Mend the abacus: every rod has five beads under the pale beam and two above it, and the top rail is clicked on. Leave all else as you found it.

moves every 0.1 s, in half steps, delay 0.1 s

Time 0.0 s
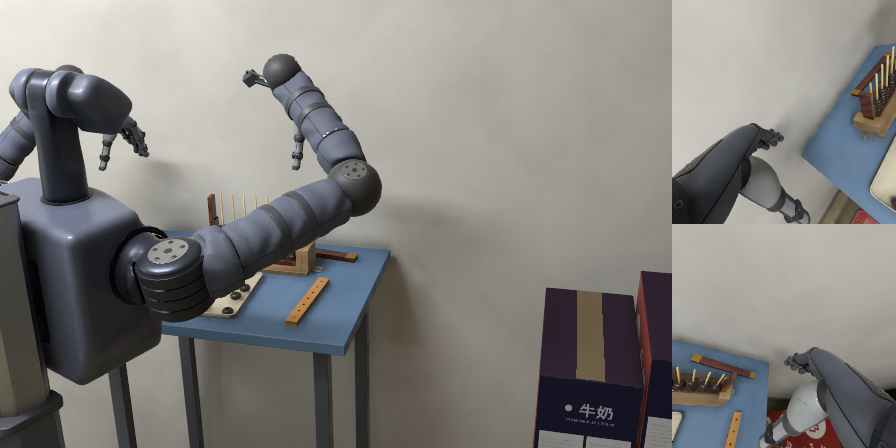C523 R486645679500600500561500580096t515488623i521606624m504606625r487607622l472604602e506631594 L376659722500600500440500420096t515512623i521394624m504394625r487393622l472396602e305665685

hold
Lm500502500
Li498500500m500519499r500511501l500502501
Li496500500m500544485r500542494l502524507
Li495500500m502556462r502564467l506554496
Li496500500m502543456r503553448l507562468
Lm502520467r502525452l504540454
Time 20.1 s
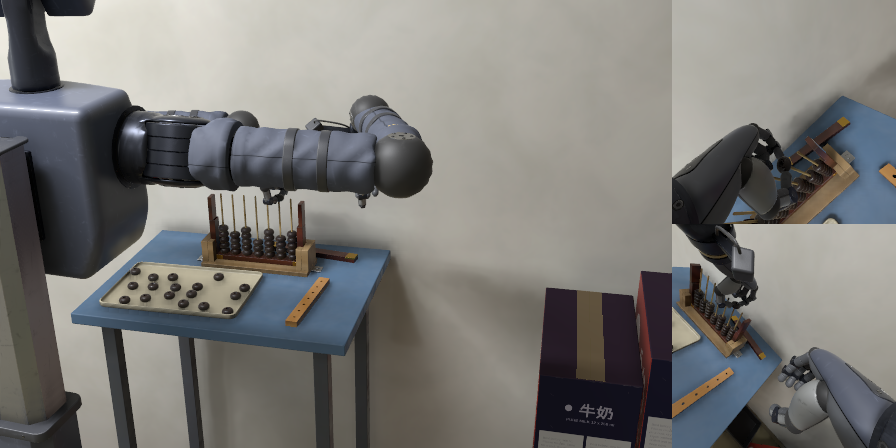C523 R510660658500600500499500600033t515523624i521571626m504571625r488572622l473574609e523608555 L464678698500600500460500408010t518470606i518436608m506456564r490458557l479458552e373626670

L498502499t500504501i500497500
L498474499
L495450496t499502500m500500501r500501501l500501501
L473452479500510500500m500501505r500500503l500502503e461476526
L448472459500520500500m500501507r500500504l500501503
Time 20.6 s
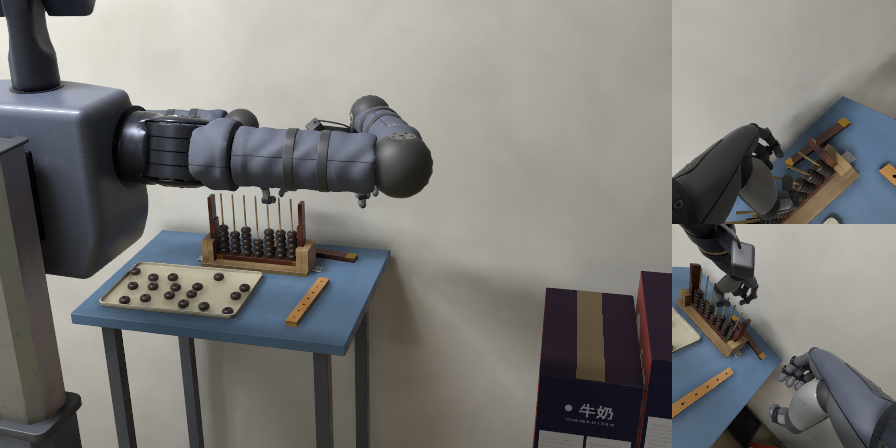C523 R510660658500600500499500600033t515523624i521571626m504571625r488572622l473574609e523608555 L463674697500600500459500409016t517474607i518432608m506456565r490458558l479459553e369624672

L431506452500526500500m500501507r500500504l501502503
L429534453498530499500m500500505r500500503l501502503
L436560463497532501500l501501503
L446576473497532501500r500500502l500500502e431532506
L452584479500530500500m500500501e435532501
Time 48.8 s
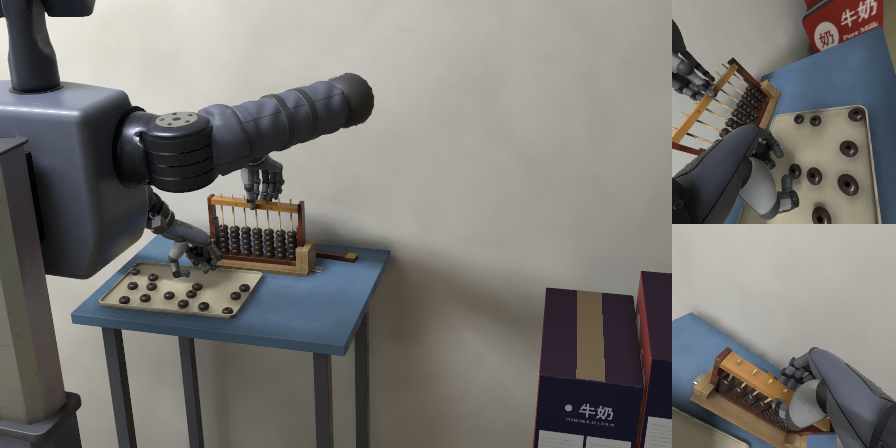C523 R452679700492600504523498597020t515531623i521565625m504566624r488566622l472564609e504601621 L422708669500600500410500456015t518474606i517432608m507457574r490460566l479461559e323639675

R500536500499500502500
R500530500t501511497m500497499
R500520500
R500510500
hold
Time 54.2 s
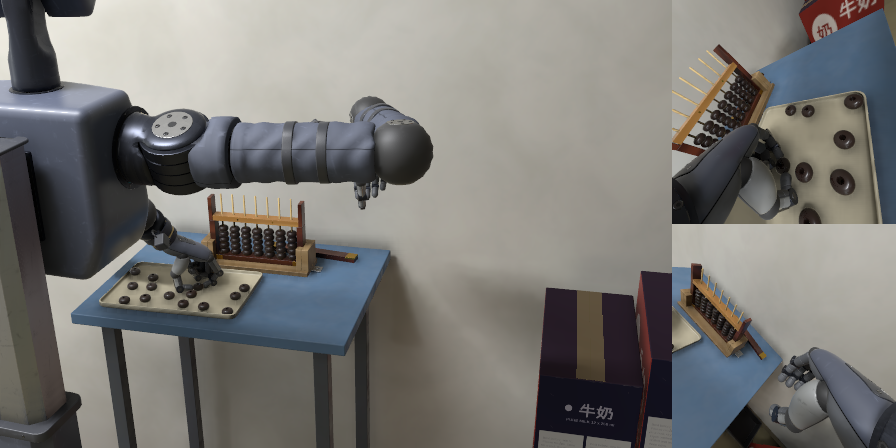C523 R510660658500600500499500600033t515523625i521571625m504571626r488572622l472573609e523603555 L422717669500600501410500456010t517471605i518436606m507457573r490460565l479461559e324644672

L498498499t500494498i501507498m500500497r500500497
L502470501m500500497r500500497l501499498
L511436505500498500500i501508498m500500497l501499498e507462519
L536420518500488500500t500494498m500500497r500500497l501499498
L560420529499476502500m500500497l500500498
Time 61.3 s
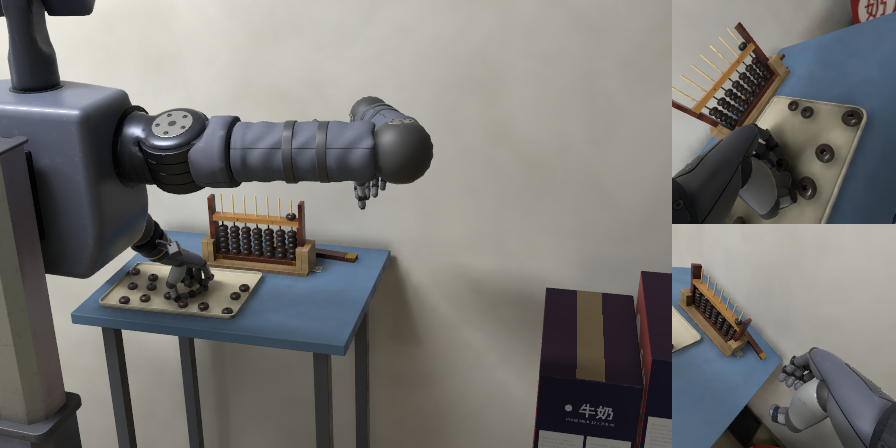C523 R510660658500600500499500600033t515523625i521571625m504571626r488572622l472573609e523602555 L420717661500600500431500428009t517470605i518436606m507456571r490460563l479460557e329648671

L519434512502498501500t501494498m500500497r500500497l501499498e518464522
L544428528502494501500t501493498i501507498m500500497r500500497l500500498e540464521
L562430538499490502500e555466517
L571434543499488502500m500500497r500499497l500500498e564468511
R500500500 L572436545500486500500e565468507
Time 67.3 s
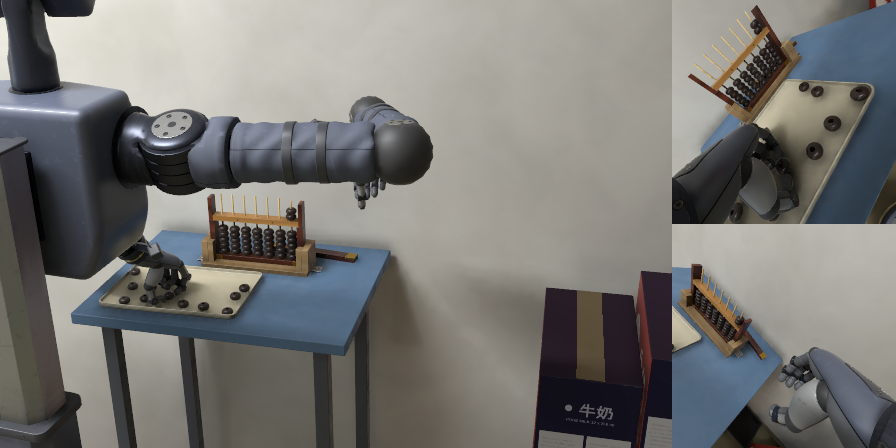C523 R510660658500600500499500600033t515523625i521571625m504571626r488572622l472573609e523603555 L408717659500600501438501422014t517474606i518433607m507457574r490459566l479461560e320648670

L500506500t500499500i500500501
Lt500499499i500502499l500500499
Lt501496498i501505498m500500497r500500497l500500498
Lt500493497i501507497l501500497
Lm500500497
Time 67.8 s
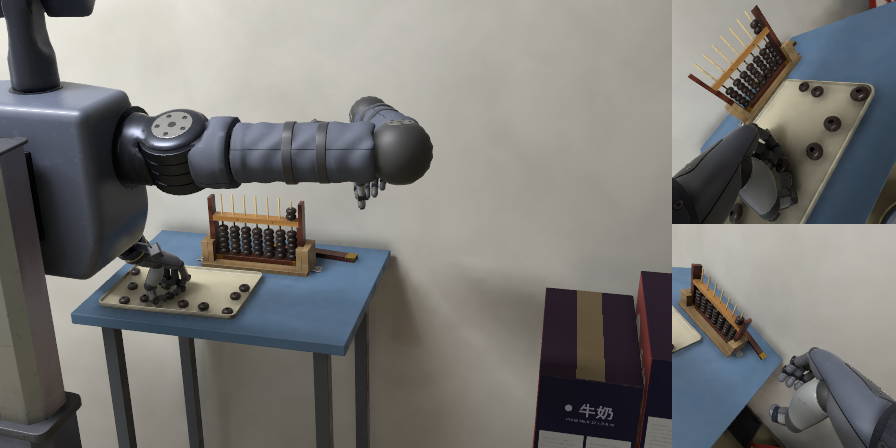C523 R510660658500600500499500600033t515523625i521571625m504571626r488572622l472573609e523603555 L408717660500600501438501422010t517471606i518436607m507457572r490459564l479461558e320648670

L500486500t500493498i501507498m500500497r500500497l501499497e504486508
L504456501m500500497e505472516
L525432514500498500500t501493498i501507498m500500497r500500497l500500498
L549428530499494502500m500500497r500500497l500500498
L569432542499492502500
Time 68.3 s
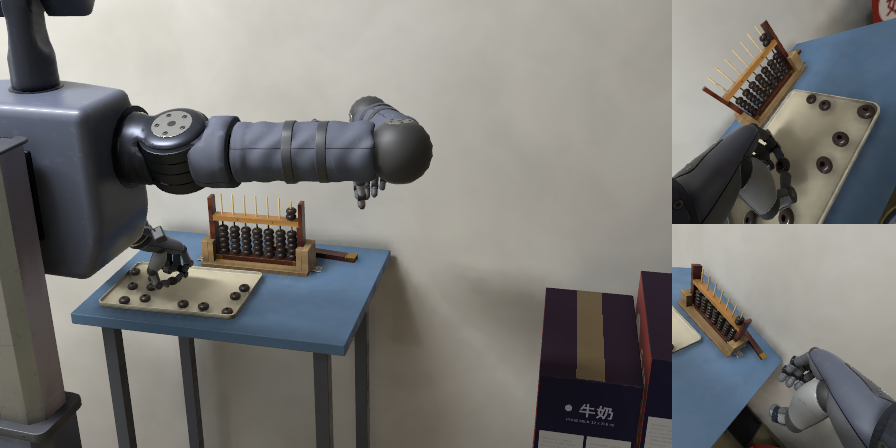C523 R509660658500600500499500600033t515523625i521571625m504571626r488572622l472573609e523602555 L412707661500600500438500421008t517470606i518437607m507457568r491459560l479461555e322643672

L578436547500490500500m500500497r499499497l500499498e567466521
L579438549500490500500
L577438549500490500500
L575438548500488500500i501508497m500499498r500499499l500499499
L575436548501488498500
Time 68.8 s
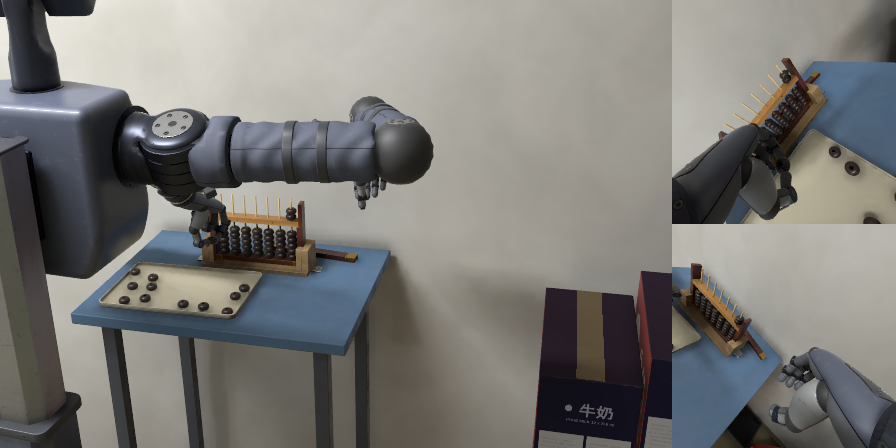C523 R510660658500600500499500600033t515523625i521571625m504571626r488572622l472573609e523602555 L435688676499600500447499415008t518470606i518437607m507456564r490459557l478459552e344634677

L577438549501490498500e571462499
L578440547500490500500m500499499r500499499l500499499e575458496
L578446551500488500500e577464488
L578456558503488499500e579472481
L572470558503490499500e572476476
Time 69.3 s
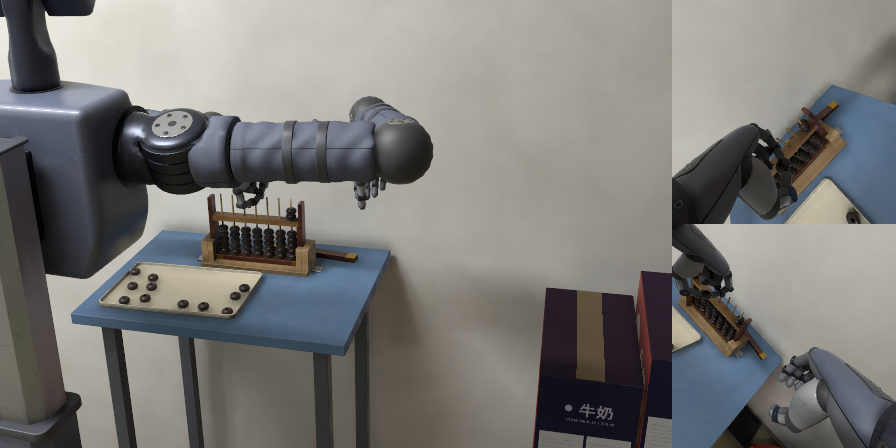C523 R510660658500600500499500600033t515523625i521571625m504571626r488572622l472573609e523602555 L456673690499600500456499410009t518470606i518437608m507455563r490457556l478458551e364624675

L558486549501492498500e562486475
L537494535e539490483
L514498517503498499500
L501500504
hold
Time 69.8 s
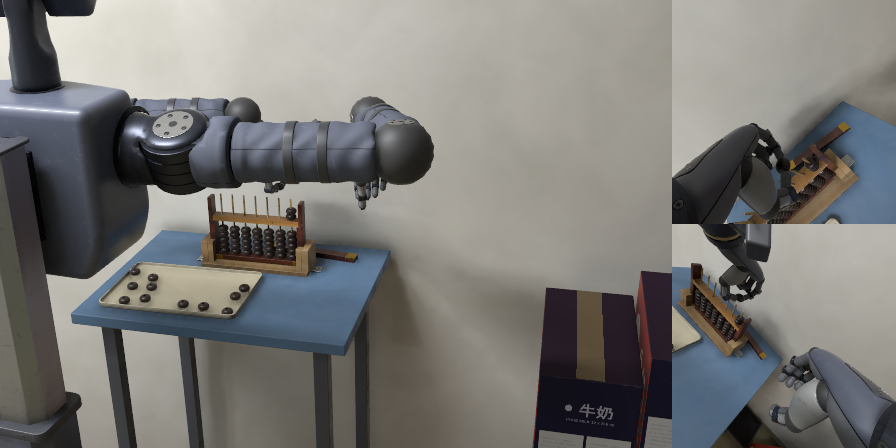C523 R510660658500600500499500600033t515523625i521571625m504571626r488572622l472573609e523602555 L465671698500600500460500408009t518470606i518437608m507455563r490457556l478458551e373621671

hold
hold
L497516501
L497530503
L497532503
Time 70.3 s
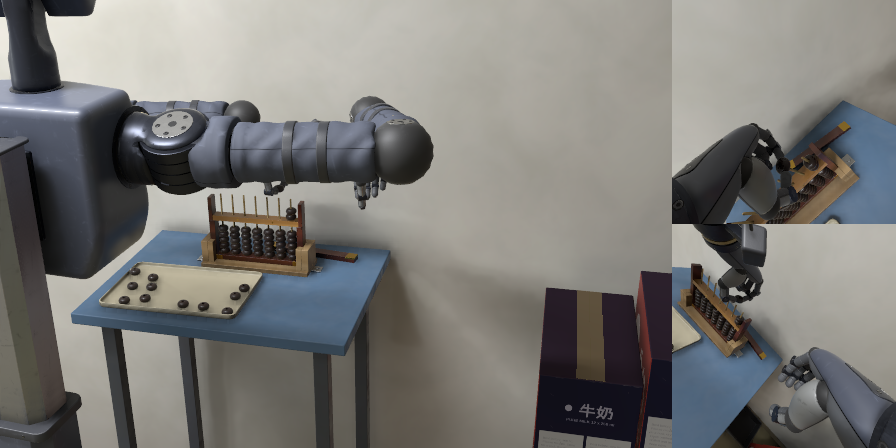C523 R510660658500600500499500600033t515523625i521571625m504571626r488572622l472573609e523602555 L464673698500600500460500408009t518470606i518437608m507455563r490457556l478458551e373622671

L497526501t500495498i501506497
L498524499t500498499i500502499
L500524500t500501500i500499500
L500514500t500503500i500498500
L499502502t500504501i500497500
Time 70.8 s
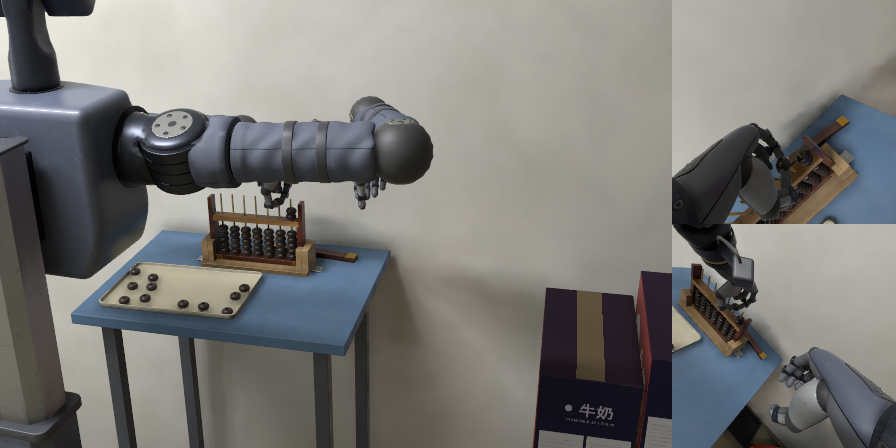C523 R510660658500600500499500600033t515523625i521571625m504571626r488572622l472573609e523602555 L464680698500600500460500408011t518470606i517435608m507455563r490457556l478458551e373626670

L497472501
L493446496t500502500
L467452477m500501503r500501502l500501502
L437478460500502500500m500502507r500501504e440492532
L418506454t499500500m500501508r500503505l501502506
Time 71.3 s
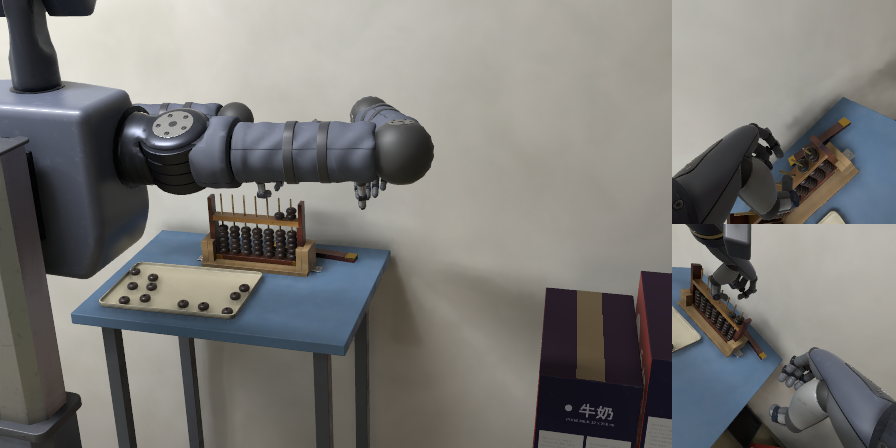C523 R510660658500600500499500600033t515523625i521571625m504571626r488572622l472573609e523602555 L460672695500600501460501408015t518474606i517433608m507455564r490458557l478458552e370624672

L413526456497504501500m500501507r500501506l501501503
L414542461497504501500m499500505l501503504
L414552465499504502500r500499503l501501503
L416556468m500500502r500500502
L417556470500504500500r500500502e424524502
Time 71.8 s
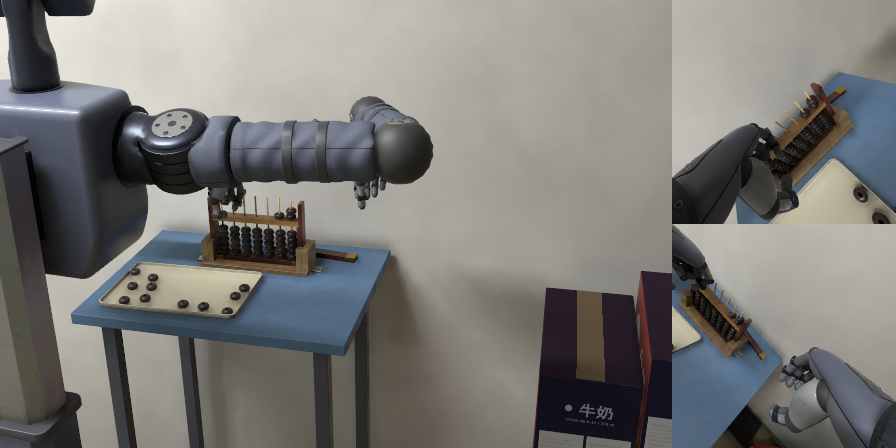C523 R510660658500600500499500600033t515523625i521571625m504571626r488572622l472573609e523602555 L437681684500600501457501410015t517474607i518433608m506457573r490459564l479461558e348629678

L417556470l500500501
L415556470497504501500l500500501
L415556470
L417554470500504500500
L420554469500504500500e426516481
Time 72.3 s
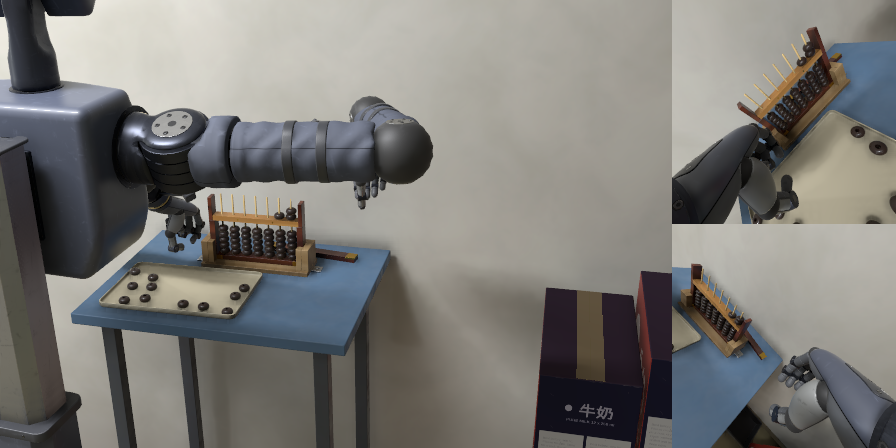C523 R510660658500600500499500600033t515523625i521571625m504571626r488572622l472573609e523602555 L414696676500600500454500411015t517474607i518433608m507457574r490459566l479461559e327636676

L422552469e431512481
L434544476499502502500e443510482
L451532483
L474516490500502500500
L493506496
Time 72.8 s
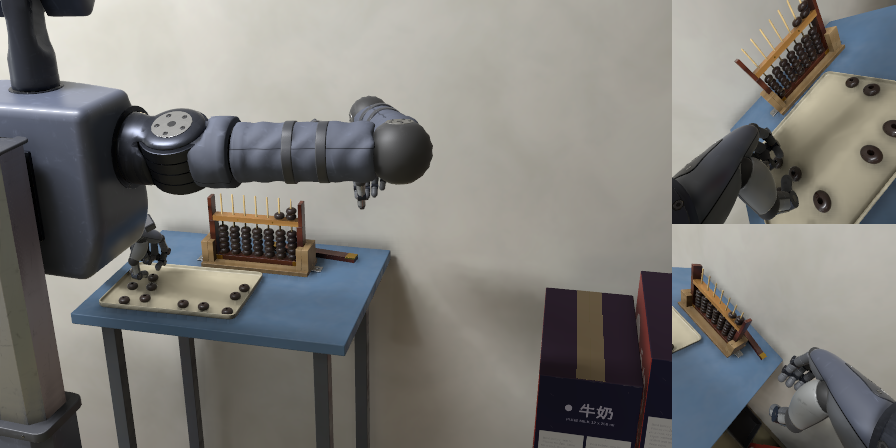C523 R510660658500600500499500600033t515523625i521571625m504571626r488572622l472573609e523602555 L397708670500600500452500412015t517474607i518433608m507457574r490459566l479461559e310640671

hold
hold
L500526500
L498548499
L499548497
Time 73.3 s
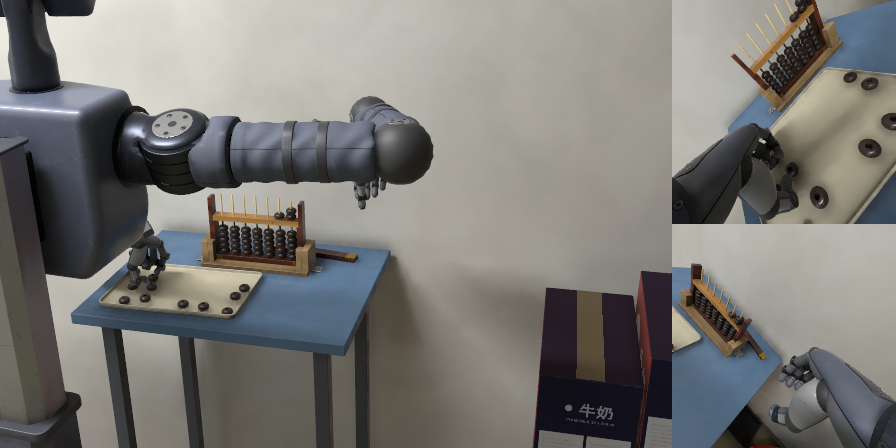C523 R510660658500600500499500600033t515523625i521571625m504571626r488572622l472573609e523602555 L397712669500600500452500412015t517474607i518433608m507457574r490459566l479461559e309641670

L500530500
L500514500
L501506498
Lt501496500i500503501
Lt501495500i500504501
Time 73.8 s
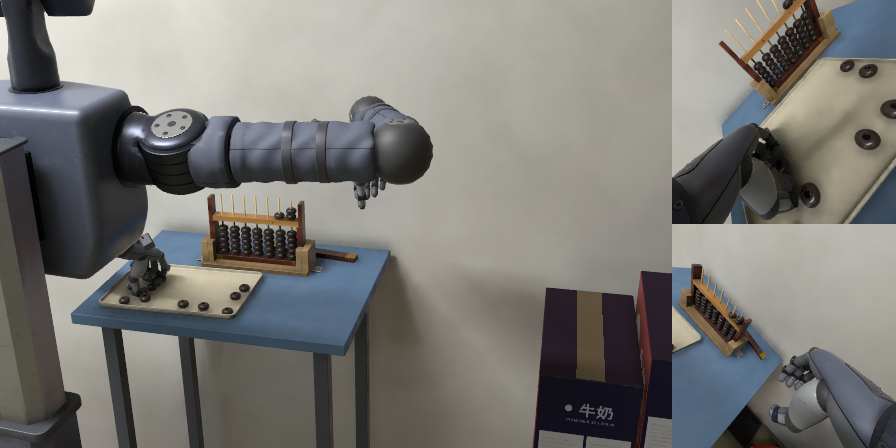C523 R510660658500600500499500600033t515523625i521571625m504571626r488572622l472573609e523602555 L397717669500600501452501412014t517474606i518433607m507457574r490459566l479461559e310645668

hold
Li500504500
Lt500500499i500501500
Lt500497498i501504498m500500498r500500498l500499498
Lt500494497i501507497m500500497r500500497l501500497
Lm500500497
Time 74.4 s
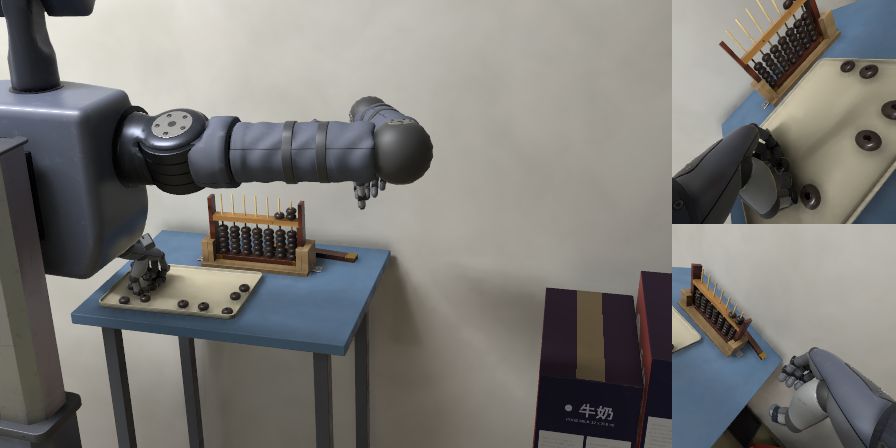C523 R510660658500600500499500600033t515523625i521571625m504571626r488572622l472573609e523602555 L397717669500600501452501412010t517471606i518435607m507457574r490459565l479461559e310645668

L499498497t501494498i501507498m500500497r500500497l501500498e503492505
L501474498m500500497r500500497l500500498
L510446503t501494498i501507498m500500497l500500498
L536432513500498500500m500500497r500500497l500500498
L562434523e556474528
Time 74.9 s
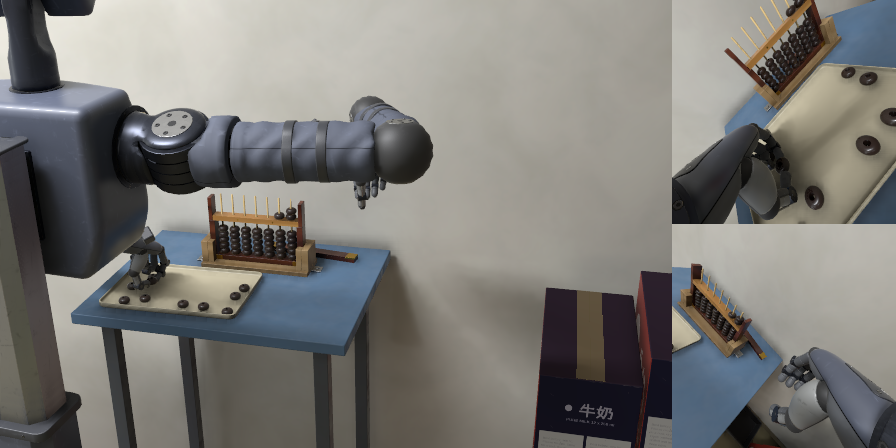C523 R510660658500600500499500600033t515523625i521571625m504571626r488572622l472573609e523602555 L398711670500600500452500412008t518470605i518436607m507457569r490460561l479461555e310642670

L577440528499498502500m500500497r500499497l500499498e572474531
L582442532499496502500e576476526
L583444530500496500500e576478519
L581444529m500499498r499499498l500499499e573476514
L579446529500498500500e572476510
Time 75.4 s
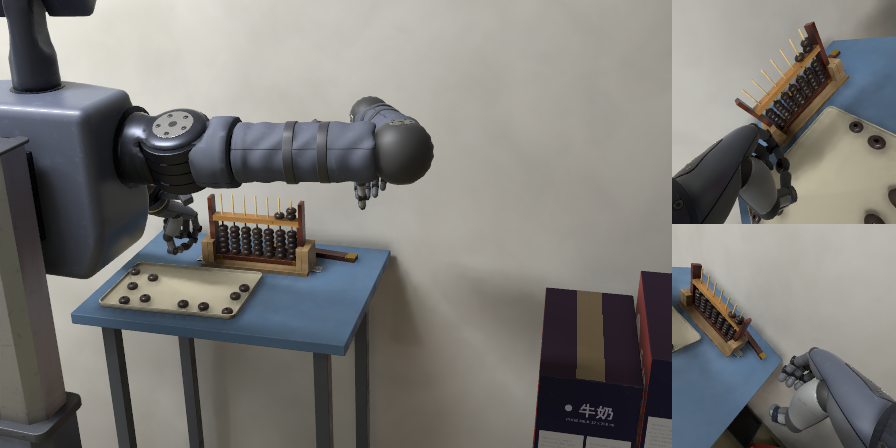C523 R510660658500600500499500600033t515523625i521571625m504571626r488572622l472573609e523602555 L417695677499600500454500411008t518469606i518436607m507457565r491459558l479460552e328636677

L580444531500496500500e574474506
L580446531500496500500i501508497m500499499r500499499l500499499e575472502
L580446531501496498500e576470498
L582448532501496498500e575470494
L582452534e579470489
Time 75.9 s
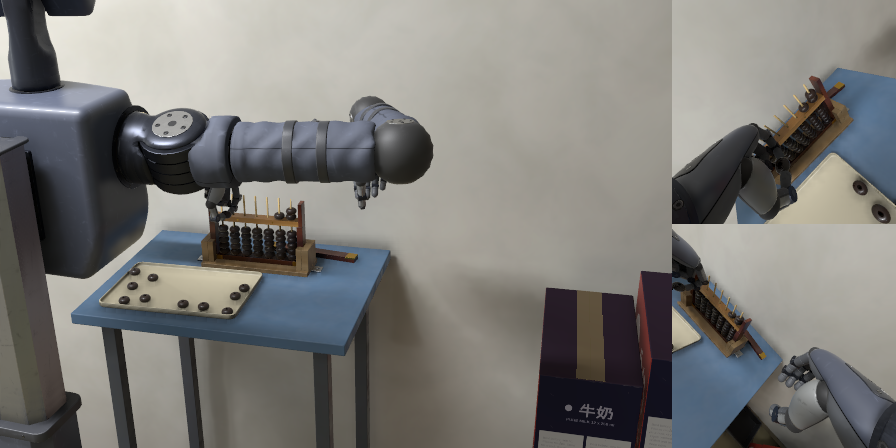C523 R510660658500600500499500600033t515523625i521571625m504571626r488572622l472573609e523602555 L439680685499600500457499410009t518469606i518437607m507455563r490458556l478458551e349629678

L584462539500498500500
L583474542501496498500
L570486538
L549494530503498499500
L524498518
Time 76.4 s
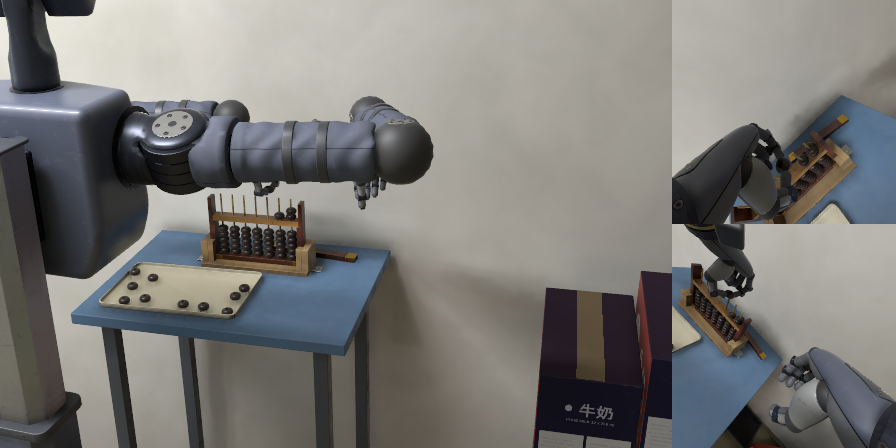C523 R510660658500600500499500600033t515523625i521571625m504571626r488572622l472573609e523602555 L461672695500600499460499409009t518469606i518437607m507455563r490457556l478458551e369622673

hold
L497500501
hold
L500504500
L499514502
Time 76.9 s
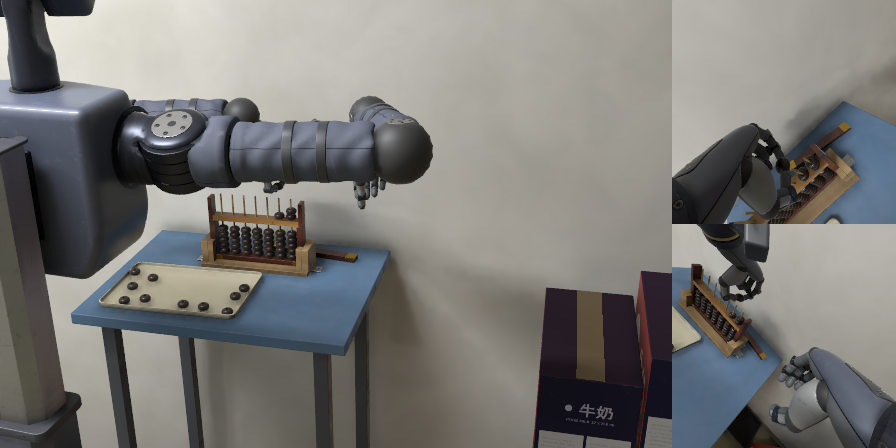C523 R510660658500600500499500600033t515523625i521571625m504571626r488572622l472573609e523602555 L464671698500600500460500408009t518469606i518437607m507455563r490457556l478458551e373622671

L497526501
L497530501
L497528501t500496499i501506498
L500526500t500499499i500502499
L500524500t500501500i500499500
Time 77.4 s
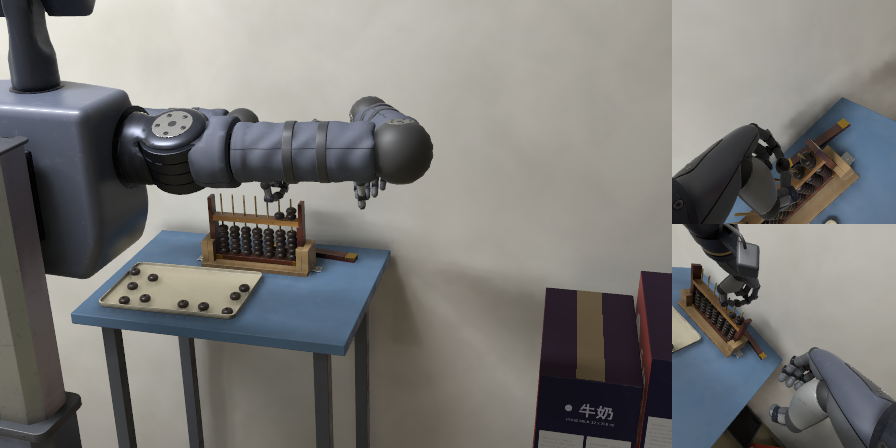C523 R510660658500600500499500600033t515523625i521571625m504571626r488572622l472573609e523602555 L464677698500600500460500408009t518469606i518436607m507455563r490457556l478458551e373625670

L500514500t500502500i500498500
L498502499t500504500i500497499
L497472501i500498500e498480508
L492446498e491466514
L463448484500498500500t499501500m500501505r500500503l500502504
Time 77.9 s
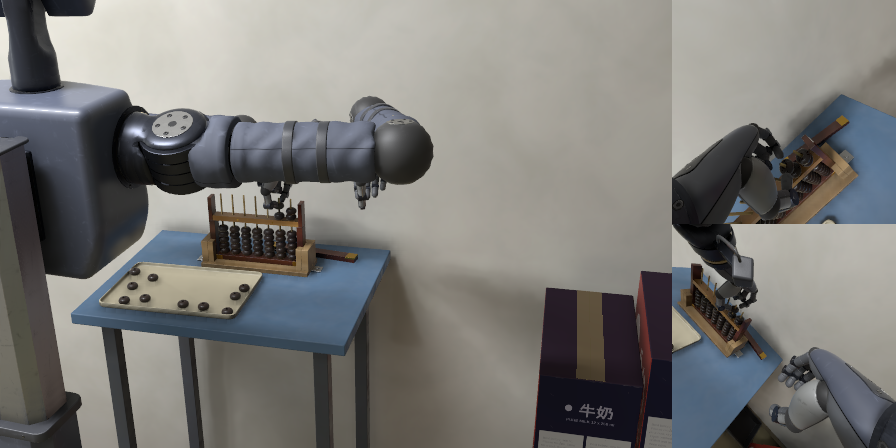C523 R510660658500600500499500600033t515523625i521571625m504571626r488572622l472573609e523602555 L464678698500600500460500408014t518473606i518433607m507455563r490457556l478458551e373625670

L430470470m500501506r500501504l500501503
L411496464500498500500m500500506r500502507l501502506
L404514464497496501500i500499500m500500506r500501504l501500503
L405532469497496501500m500500505r500500504l500500503
L410544474m500501504r500500502l500500502e419522513
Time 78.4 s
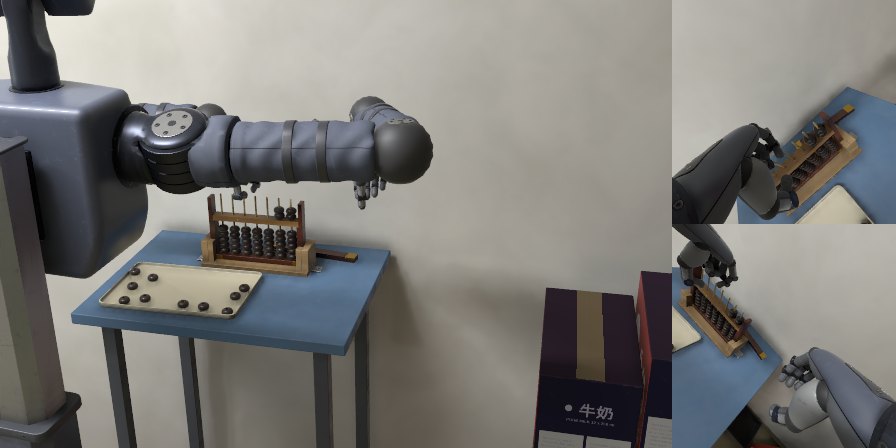C523 R510660658500600500499500600033t515523625i521571625m504571626r488572622l472573609e523602555 L447672691500600500462501407015t517474606i517433608m507456570r490459562l479460556e356625677

L414554480499498502500r500500502
L417558483499496502500r500500502
L417562485r500500502l501500501
L417562485500498500500
L419562485500496500500m500500501r500501501e428522488
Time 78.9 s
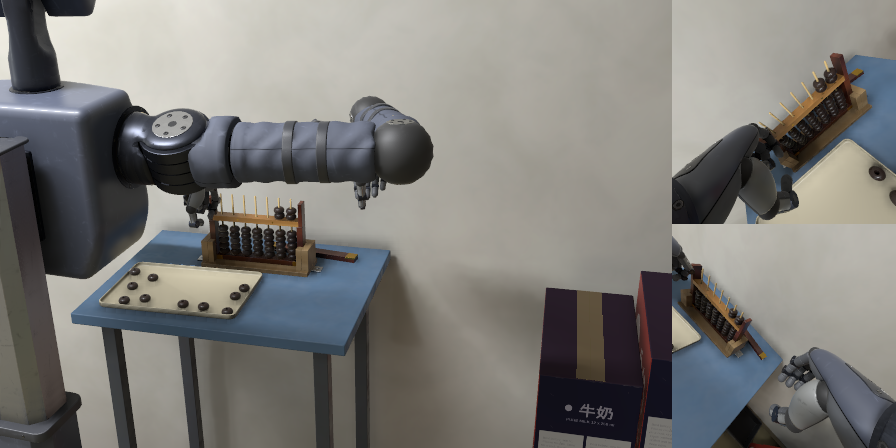C523 R510660658500600500499500600033t515523625i521571625m504571626r488572622l472573609e523602555 L423686685500600500465500406015t517474606i517432608m507457574r490459565l478460558e335632678

L421562486l500501501
L421560486499498502500
L423558487499498502500
L435550488500498500500
L450538491500498500500e459506485
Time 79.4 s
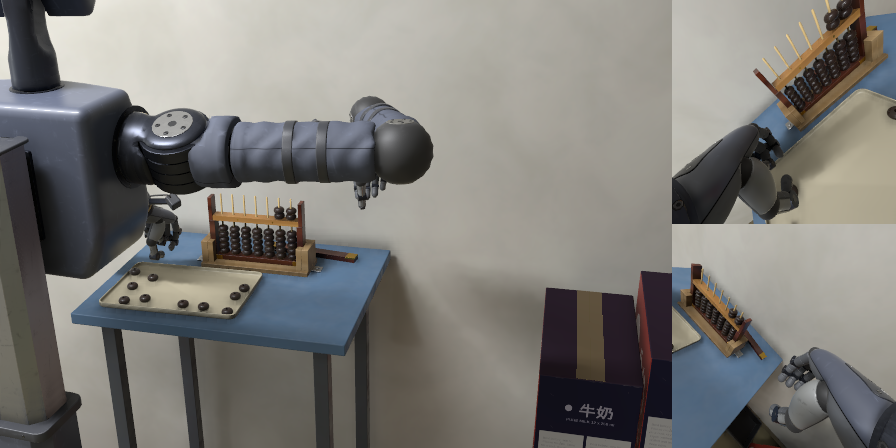C523 R510660658500600500499500600033t515523625i521571625m504571626r488572622l472573609e523602555 L402703682500600500467500406015t517474606i517432608m507457575r490460566l479461560e315639673

L475520494
hold
L500500500
hold
hold
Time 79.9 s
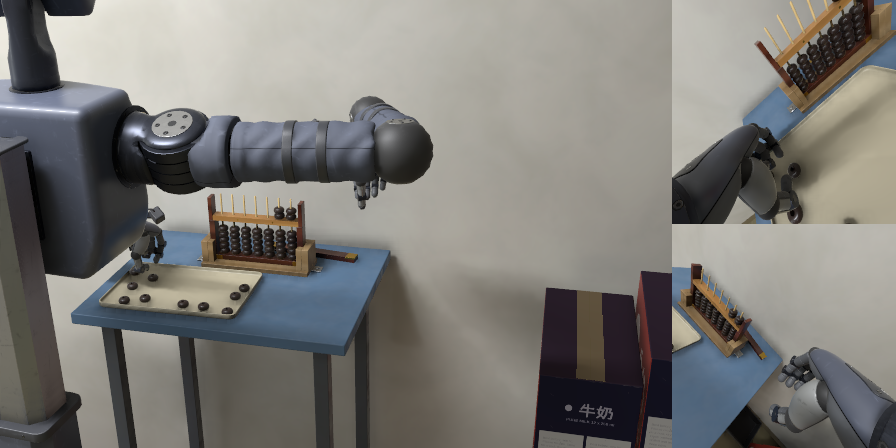C523 R510660658500600500499500600033t515523625i521571625m504571626r488572622l472573609e523602555 L395708680500600500468500405015t517474606i517432608m507457575r490460566l479461560e310640671

hold
L500526500
L502550501
L500548500
L500530500
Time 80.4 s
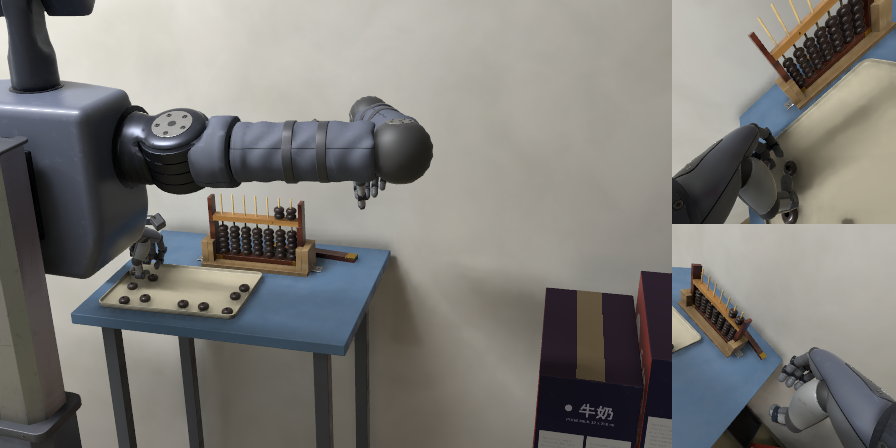C523 R510660658500600500499500600033t515523625i521571625m504571626r488572622l472573609e523602555 L395713680499600500468500405015t517474606i517432608m507457575r490460566l479461560e310642670

L499514497
hold
L501504498498500499500t500500501
Lt501496501i500503501
Li500504501
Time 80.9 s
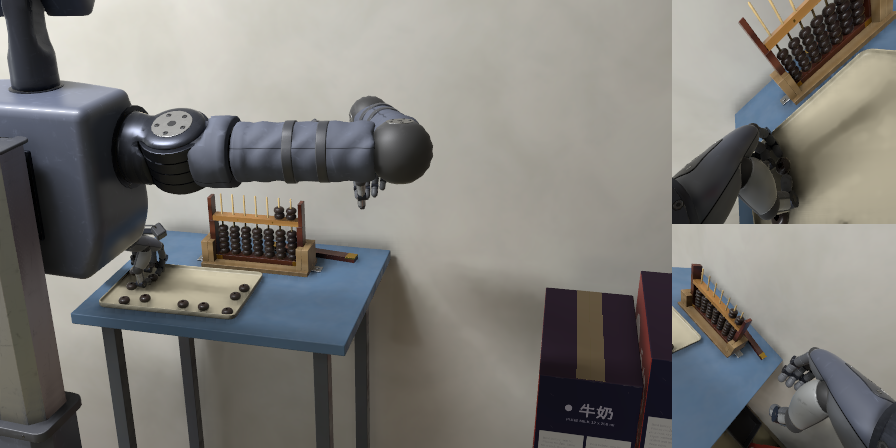C523 R510660658500600500499500600033t515523625i521571625m504571626r488572622l472573609e523602555 L395717680500600500468500405015t517474606i517432607m507457575r490460566l479461560e310644669

Lt501495500i500504501
Li500504501
Lt500502500i500500501
L499506497t500500499i500502499m500500499r500500499l500500499
L499506497t500497498i501505498m500500497r500500497l501500497
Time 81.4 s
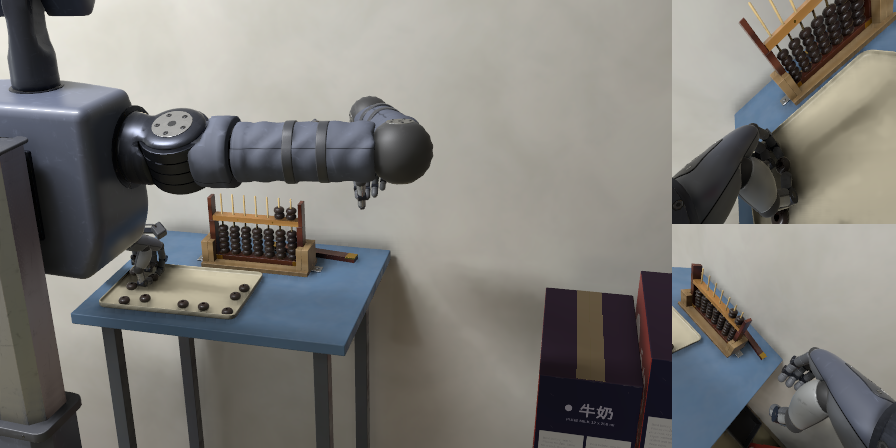C523 R510660658500600500499500600033t515523625i521571625m504571626r488572622l472573609e523602555 L395717681500600500468500405010t518471606i518435607m507457575r490460566l479461560e310644669

Lt500494497i501507497
L501498498i501506498m500500497r500500497l501499497
L503472499t501493498i501507498m500500497r500500497l501499497e503484509
L512440502m500500497r500500497e507470519
L537424509m500500497r500500497l500500498e528470523
